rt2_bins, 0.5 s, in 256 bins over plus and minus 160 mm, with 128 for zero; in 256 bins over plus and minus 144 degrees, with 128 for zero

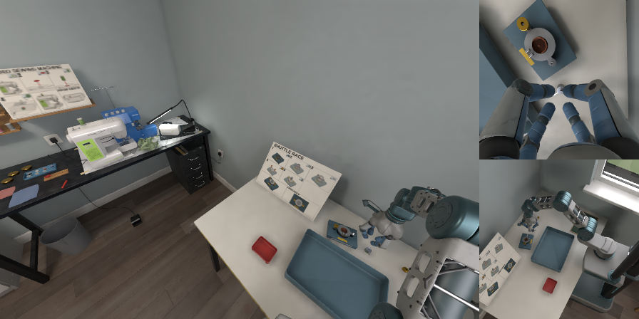R 654 12 852, 1 0 -100, 41 -91 0, 26, tips 0 -23 157, 23 0 157, 0 22 158, -23 0 157. Base. Camera 4 221 1566, 58 53 -62, 67 -74 0

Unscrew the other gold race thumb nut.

0 123 189 130 128 128 92 212 128 128 128 128 128 128 128 128 128 128 128 128 128 128 128
